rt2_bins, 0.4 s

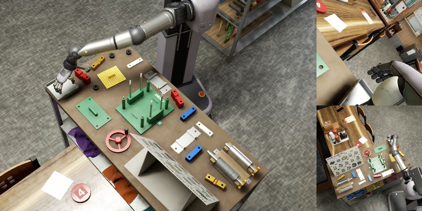R 156 -786 86, -1 0 -100, 37 -93 -1, 72, tips 12 -3 105, 18 81 105, 3 82 105, -10 82 102. Base. Camera 1312 -909 1646, -47 27 -84, 41 91 6

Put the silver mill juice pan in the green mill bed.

0 89 123 109 127 127 116 28 128 128 128 128 128 128 128 128 128 128 128 128 128 128 128
